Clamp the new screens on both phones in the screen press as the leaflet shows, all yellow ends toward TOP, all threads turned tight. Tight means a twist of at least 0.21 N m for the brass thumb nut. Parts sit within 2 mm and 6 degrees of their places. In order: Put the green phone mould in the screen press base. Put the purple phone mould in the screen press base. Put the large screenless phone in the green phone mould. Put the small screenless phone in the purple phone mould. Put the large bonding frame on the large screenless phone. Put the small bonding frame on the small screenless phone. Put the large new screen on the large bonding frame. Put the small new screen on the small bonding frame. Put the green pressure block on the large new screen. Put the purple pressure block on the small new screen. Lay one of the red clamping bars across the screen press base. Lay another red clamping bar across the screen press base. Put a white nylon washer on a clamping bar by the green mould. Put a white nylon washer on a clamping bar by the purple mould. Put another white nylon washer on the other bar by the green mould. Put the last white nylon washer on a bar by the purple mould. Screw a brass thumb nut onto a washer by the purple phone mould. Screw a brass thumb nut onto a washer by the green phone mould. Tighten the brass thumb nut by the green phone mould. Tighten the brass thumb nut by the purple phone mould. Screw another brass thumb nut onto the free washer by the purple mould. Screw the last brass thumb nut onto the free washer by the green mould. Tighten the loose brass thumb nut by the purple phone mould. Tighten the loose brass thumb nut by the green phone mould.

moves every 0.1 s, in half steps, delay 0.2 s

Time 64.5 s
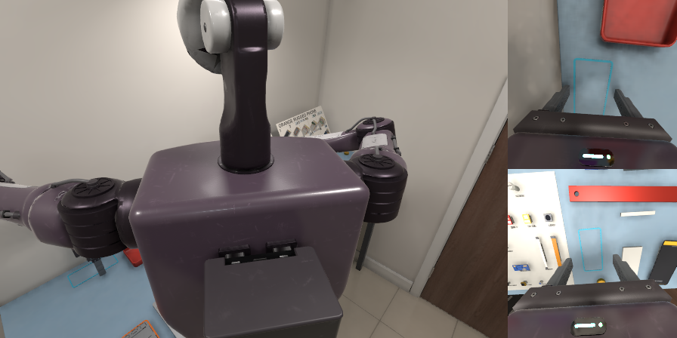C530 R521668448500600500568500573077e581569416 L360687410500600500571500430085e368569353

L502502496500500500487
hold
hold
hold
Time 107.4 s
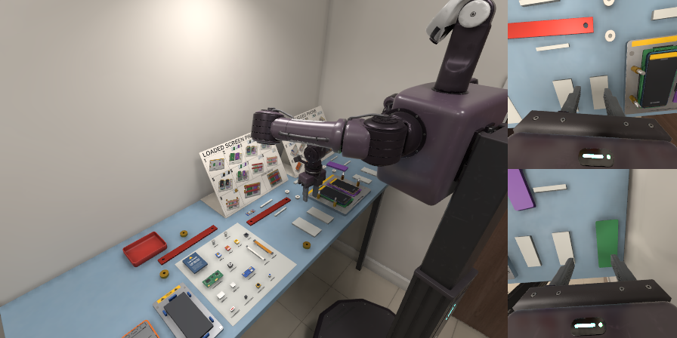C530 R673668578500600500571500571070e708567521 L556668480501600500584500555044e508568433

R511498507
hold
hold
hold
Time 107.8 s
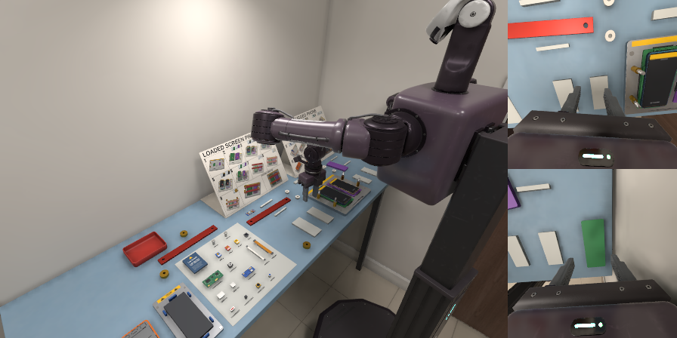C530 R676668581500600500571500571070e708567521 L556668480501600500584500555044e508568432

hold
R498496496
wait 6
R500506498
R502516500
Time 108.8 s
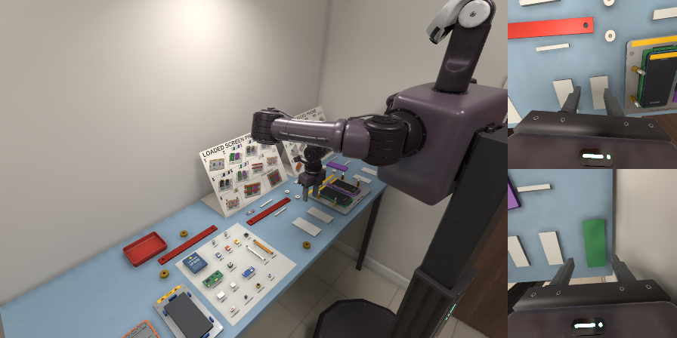C530 R676667581500600500571500571070e708567521 L556668480501600500584500555044e508568433

R504532500
R504546502
R504554502
R502554500
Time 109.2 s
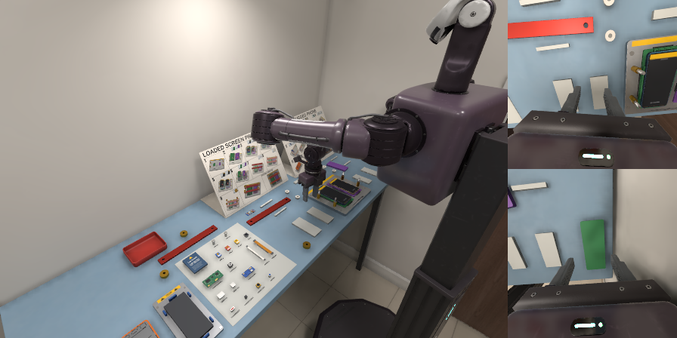C530 R677673581500600500571500571070e705570522 L556668480501600500584500555044e508568433

R502544498
R500530498
R498516496
R500508496
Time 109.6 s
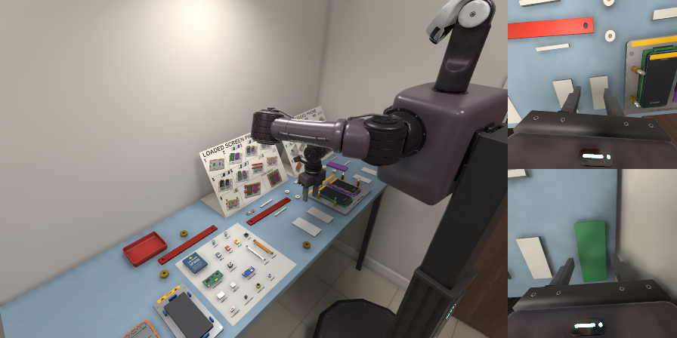C530 R677684582500600500571500571070e701574524 L556668480501600500584500555044e508568433

hold
hold
R498496498500500500478
hold
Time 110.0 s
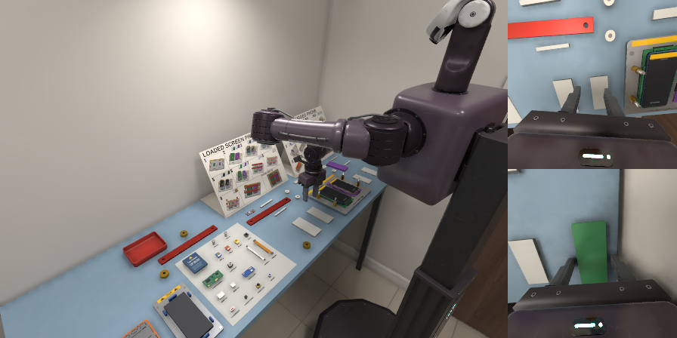C530 R677687582500600500571500571070e700575524 L556668480501600500584500555044e508568432

hold
R500498496
hold
hold
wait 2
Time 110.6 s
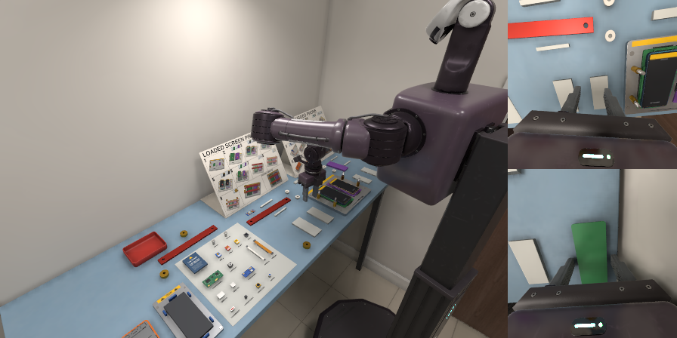C530 R677687582500600500571500571066e700575524 L556668480501600500584500555044e508568433

hold
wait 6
R500484496
R498470496
R496448496
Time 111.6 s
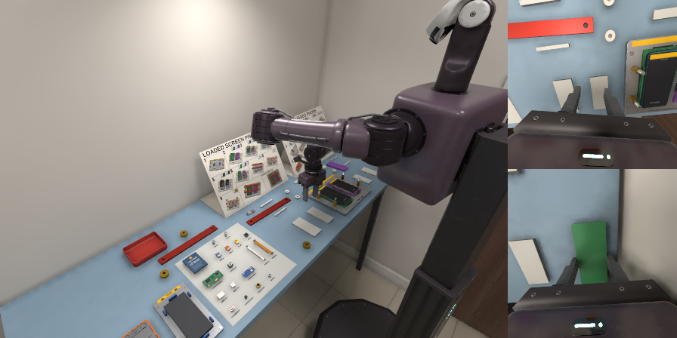C530 R677686582500600500571500571054e701574524 L556668480501600500584500555044e508568433

R493432491e516466495
R484430481
R467440467
R448460452
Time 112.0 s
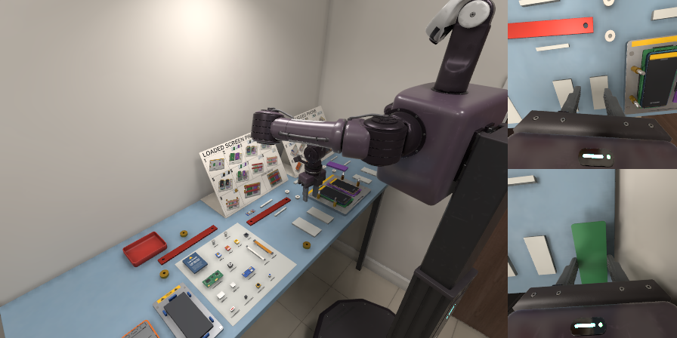C530 R676675581500600500571500571054e706568522 L556668480501600500584500555044e508568432

R435480438
R426492430
R422496425
R420498425
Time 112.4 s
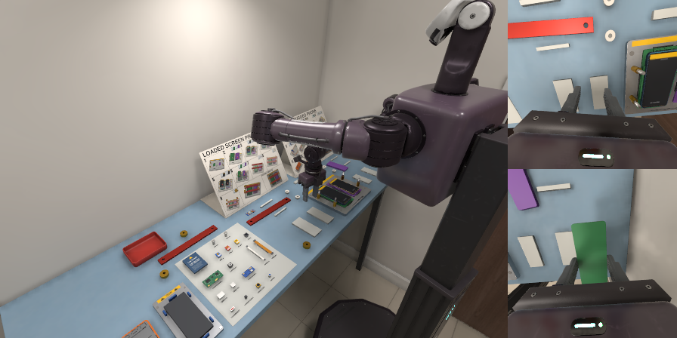C530 R664667570500600500571500571054e709567520 L556668480501600500584500555044e508568432

R420498425
R420498425e464500521
R420498425
R420498427
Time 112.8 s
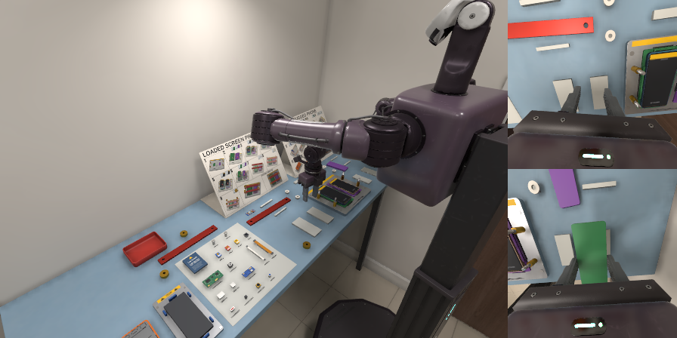C530 R646667554500600500571500571054e704567523 L556668480501600500584500555044e508568432

R422498425
R422498425
R420498425
R420498423
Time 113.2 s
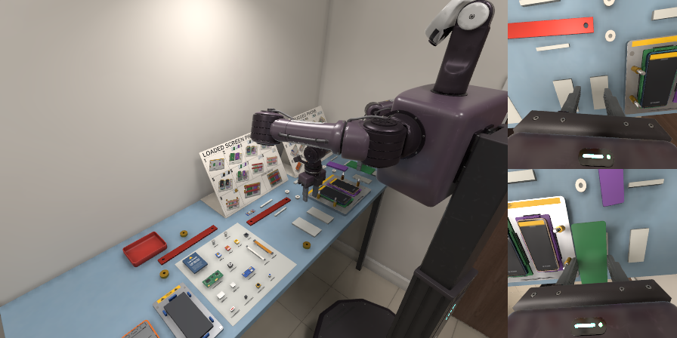C530 R628667538500600500571500571054e693569528 L556668480501600500584500555044e508568433

R422498425e416510517
R422498425e411510513
R422498427e403502508
R427502432e402496502
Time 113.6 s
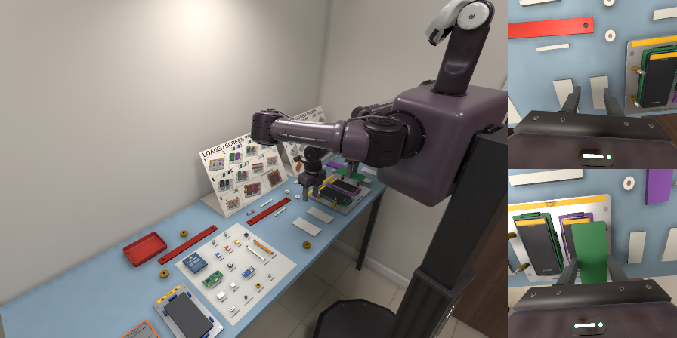C530 R611668522500600500571500571054e675572532 L556668480501600500584500555044e508568433

R433508436e410506495
R448522450e431518490
R465532465
R484538481
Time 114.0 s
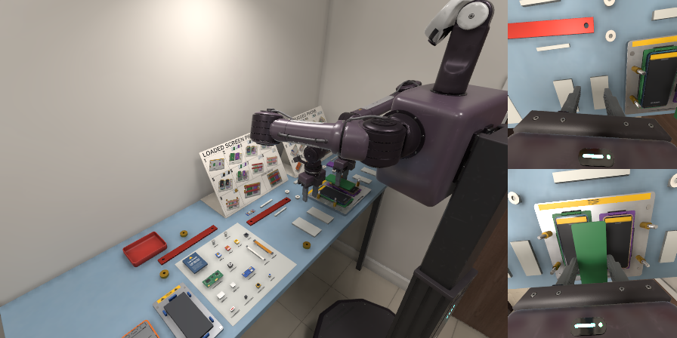C530 R594669507500600500571500571054e656573531 L556668480501600500584500555044e508568433

R495536494
R500526498
R502514498
hold
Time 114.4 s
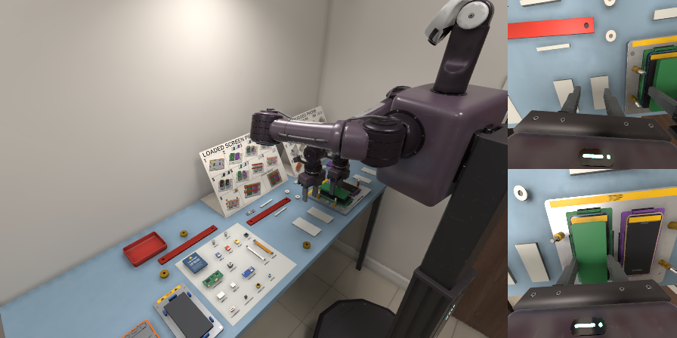C530 R591678504500600500571500571054e652578529 L556668480501600500584500555044e508568433

hold
hold
R502498500
hold
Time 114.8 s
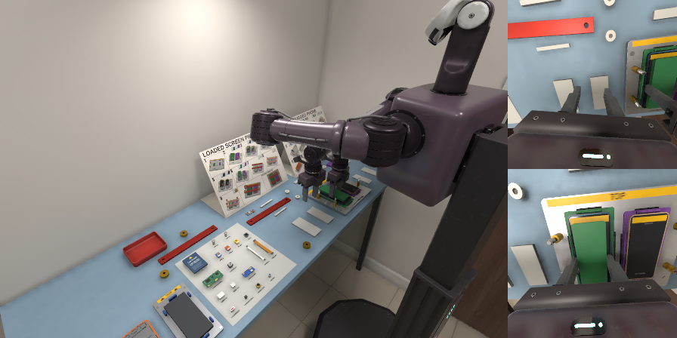C530 R591679504500600500571500571054e652578529 L556668480501600500584500555044e508568433

R504498502
hold
hold
R502500498
hold
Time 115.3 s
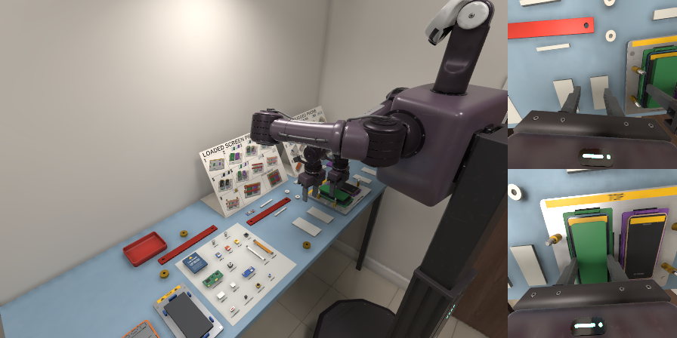C530 R591679504500600500571500571054e653578529 L556668480501600500584500555044e508568433

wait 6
R500498498
hold
hold
hold
R500500498
R500502498
R500504498
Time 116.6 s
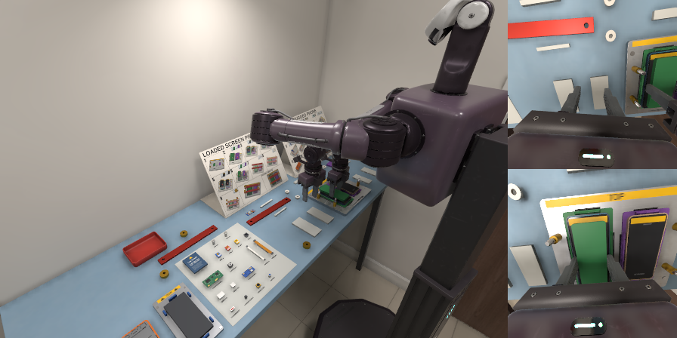C530 R591679504500600500571500571054e653578529 L556668480501600500584500555044e508568433

hold
hold
hold
hold
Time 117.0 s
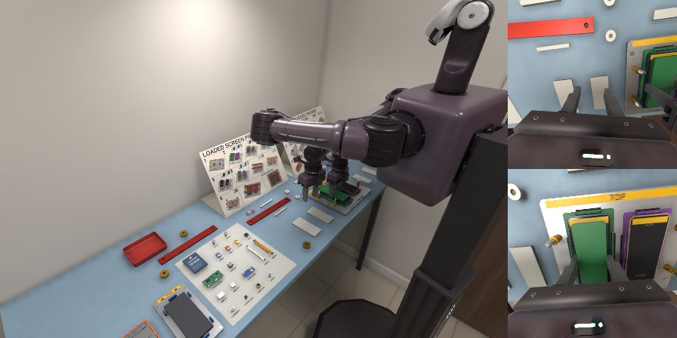C530 R591680504500600500571500571054e652579529 L556668480501600500584500555044e508568433

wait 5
R504498500
hold
hold
hold
hold
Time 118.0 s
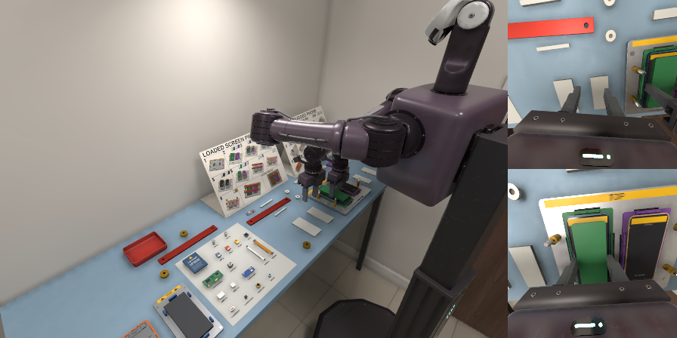C530 R591680504500600500571500571054e653579529 L556668480501600500584500555044e508568433

hold
hold
R500500498500500500510
R500500498500500500508
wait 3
R502498498
hold
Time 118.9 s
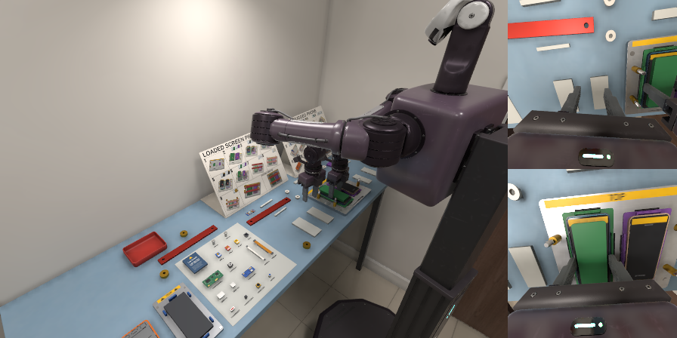C530 R591680504500600500571500571062e652579529 L556668480501600500584500555044e508568433

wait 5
R502488498
R502476500
R503462506
R509456517
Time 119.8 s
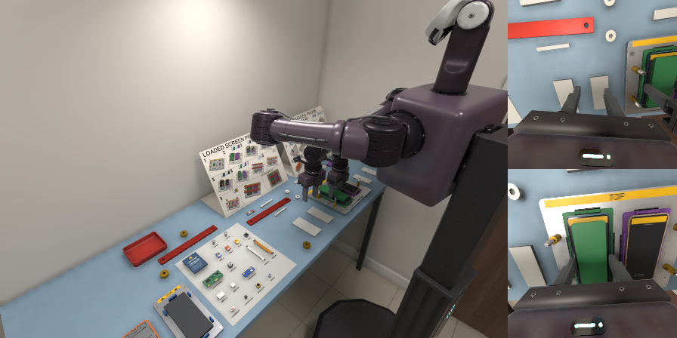C530 R591678504500600500571500571062e653578530 L556668480501600500584500555044e508568433

R515458535
R522464554500498500500
R530478573500496500500
R535492585
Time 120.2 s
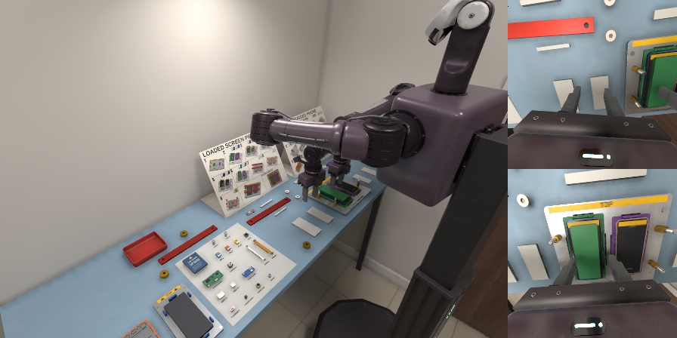C530 R593669511500600500571500571062e659572532 L556668480501600500584500555044e508568433

R537498591500496500500
R536498593e528482502
R535498591500496500500
R535498591
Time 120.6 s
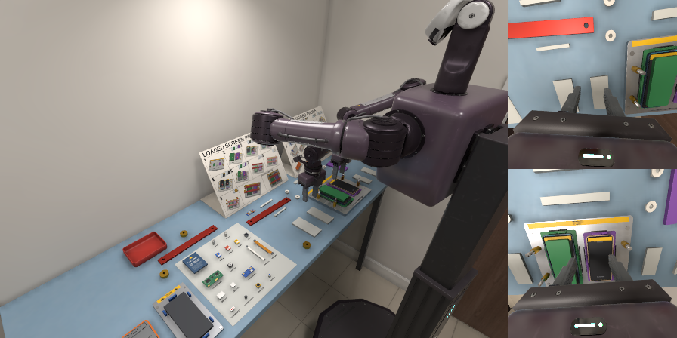C530 R601668530500600500568500573062e669568532 L556668480501600500584500555044e508568433

R537498591502496500500
R537498591
R535498591500498500500
R533498589500496500500
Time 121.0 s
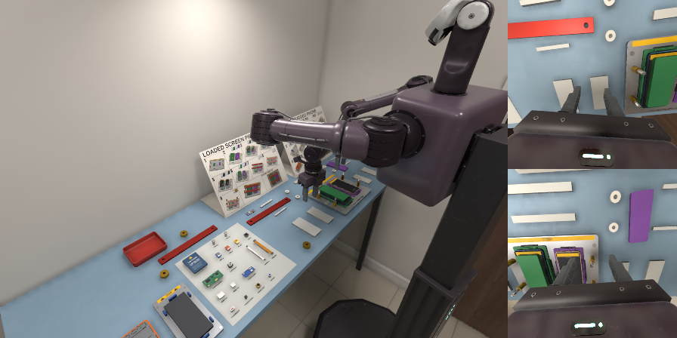C530 R608668551500600500566500575062e673567532 L556668480501600500584500555044e508568432

R530498579
R525498564502498500500
R519498542
R512496525
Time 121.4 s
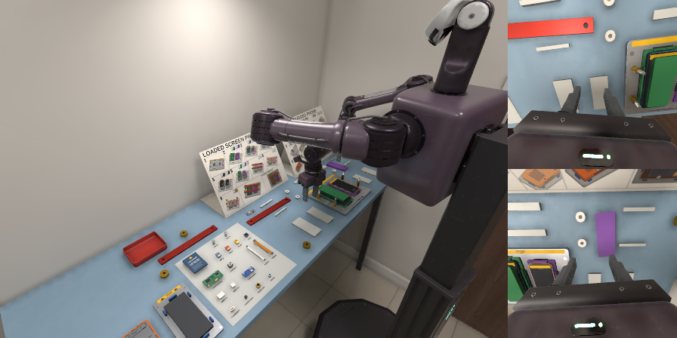C530 R615668570500600499565500576062e671567532 L556668480501600500584500555044e508568433

R505496510
hold
hold
hold
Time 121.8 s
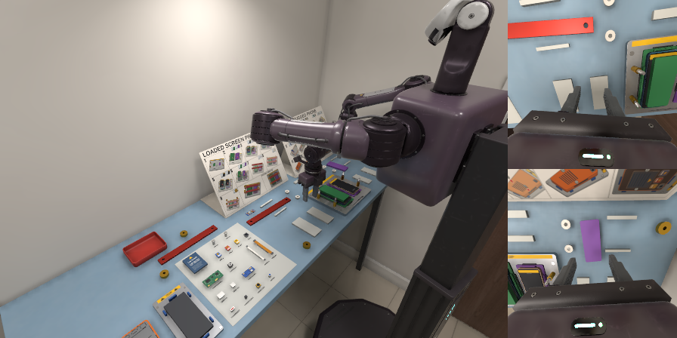C530 R617667576500600500564500577062e670567532 L556668480501600500584500555044e508568432

hold
R500500496
hold
R498498496
hold
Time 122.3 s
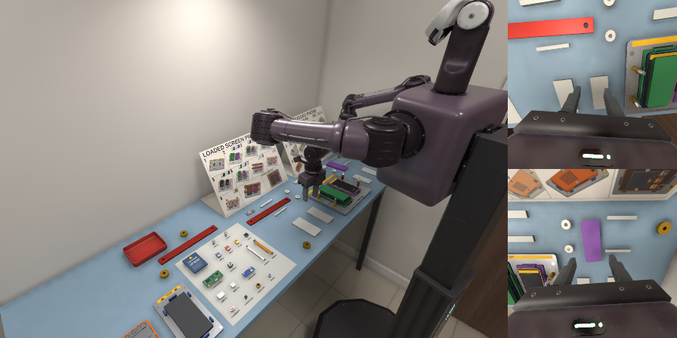C530 R617668576500600500564500577062e670567532 L556668480501600500584500555044e508568432

hold
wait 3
R500506498500498500500
R498516500
R496534502
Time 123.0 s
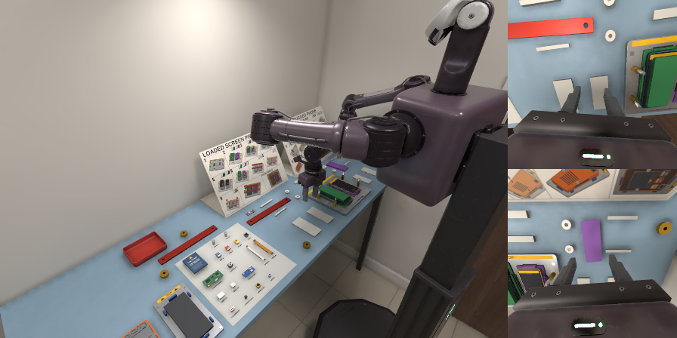C530 R617668576500600500564500577062e670567532 L556668480501600500584500555044e508568433

R496546504
R496554502
R496554500
R498544500
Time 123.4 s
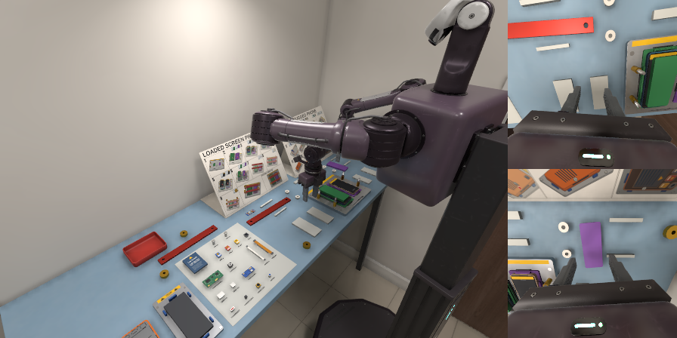C530 R616677577500600500564500577062e665573532 L556668480501600500584500555044e508568433

R500530498
R500518496
R502508496
hold
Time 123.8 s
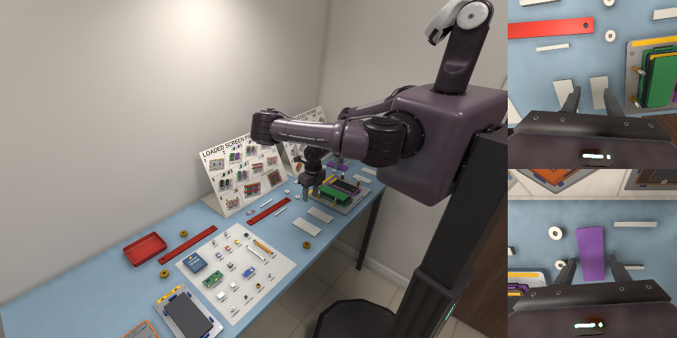C530 R616686577500600500564500577062e661578531 L556668480501600500584500555044e508568433

hold
R500498498500500500479
hold
hold
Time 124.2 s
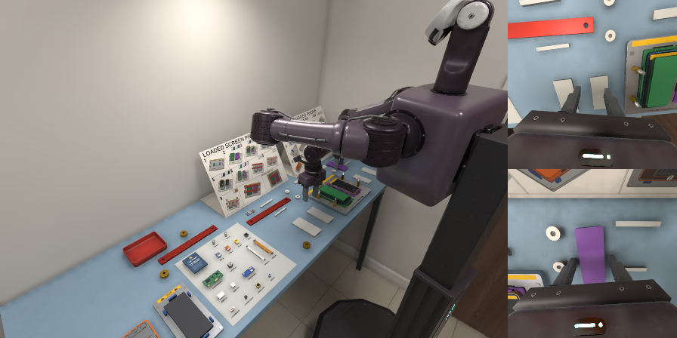C530 R616687577500600500564500577062e661578531 L556668480501600500584500555044e508568432

hold
hold
hold
hold
hold
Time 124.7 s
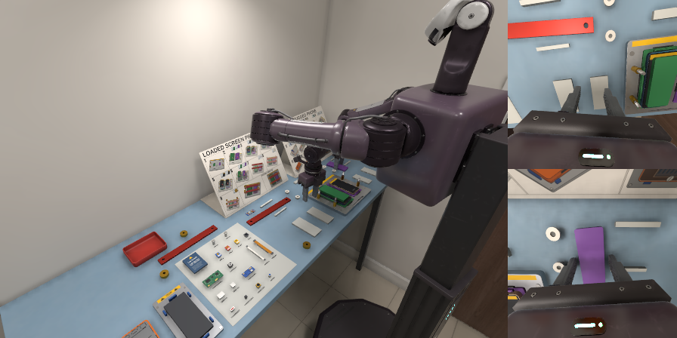C530 R616687577500600500564500577047e661578531 L556668480501600500584500555044e508568432

hold
R502498496500500500494
hold
hold
R500498496
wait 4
R500486496
R500470496
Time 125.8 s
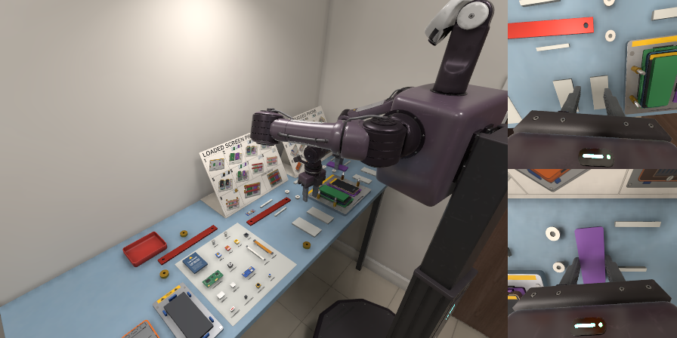C530 R616687577500600500564500577045e661578531 L556668480501600500584500555044e508568433

R500448494
R501432488
R498430474
R496440453500502498500
